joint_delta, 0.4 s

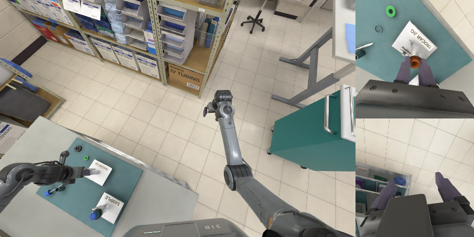R joints 17 0 0 82 3 -98 -3, 529 -252 142, 0 0 -100, 0 -100 0, 94. L joints -48 69 21 113 -68 -23 -82, 232 495 159, -1 0 -100, 3 -100 0, 23. Torso joints 651. Base. Camera 216 -4 908, 36 -3 -93, -7 -100 0

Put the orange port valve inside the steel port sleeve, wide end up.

L502501498500500500501511 B500500500
